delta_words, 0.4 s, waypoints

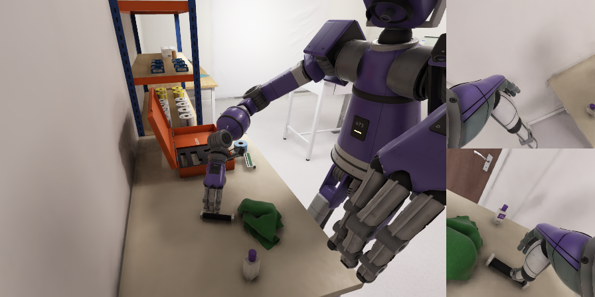R -23 534 547, -4 96 -27, -14 -27 -95, 42, tips 15 18 125, 21 75 125, 4 75 125, -12 76 122. L 166 187 160, 0 100 0, 93 0 38, 96, tips 15 12 123, 21 -106 124, 4 -106 125, -13 -107 122. Base. Camera 599, 0 50 86, 100 1 0

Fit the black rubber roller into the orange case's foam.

R right 1 down 47 near 1 tipaway 0 open 1t500500500i500500500m500500500r500500500 L right 0 B500500500
